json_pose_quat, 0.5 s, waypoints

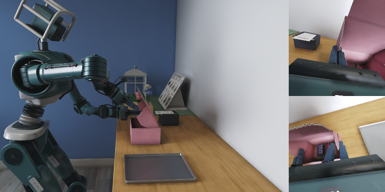R 477 -84 191, 80 4 -60, 4 -100 -2, 15. L 513 120 118, 100 0 -1, 0 -100 0, 2. Base. Camera 424 -1322 473, 7 98 -18, 100 -7 1
{"right": {"position": [0.477, -0.084, 0.191], "rotation": [0.017, -0.895, -0.015, -0.446], "gripper": 0.015}, "left": {"position": [0.513, 0.120, 0.118], "rotation": [0.000, -0.709, 0.000, -0.705], "gripper": 0.002}, "base": [0.000, 0.000, 0.000]}

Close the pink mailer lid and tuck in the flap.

{"right": {"position": [0.516, -0.129, 0.226], "rotation": [0.090, -0.891, -0.230, -0.382]}, "left": {"position": [0.514, 0.120, 0.116], "rotation": [0.001, -0.713, 0.000, -0.701], "gripper": 0.000}}
